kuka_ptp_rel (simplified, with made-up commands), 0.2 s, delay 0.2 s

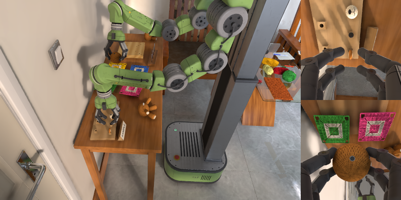R joints -7 7 46 67 146 146 -31, 553 -44 984, 5 40 -92, -98 17 2, 46, tips 20 -30 145, 18 32 146, -18 32 146, -18 -30 145. L joints 13 6 41 60 126 135 120, 537 318 879, -1 7 -100, -100 -7 0, 22, tips 18 19 146, 18 -19 146, -18 -19 147, -18 19 146. Torso joints 747. Base. Camera 324 960 1643, 2 -72 -70, -100 -5 2

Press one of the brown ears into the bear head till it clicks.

R: GRIP(31.5)
R: SET_ring({ring_x 0.0, ring_y -0.1, ring_z 1.0})
L: PTP_REL {A1 0.08, A2 0.19, A3 -0.95, A4 0.18, A5 0.73, A6 -1.04, A7 0.68}
L: GRIP(21.9)
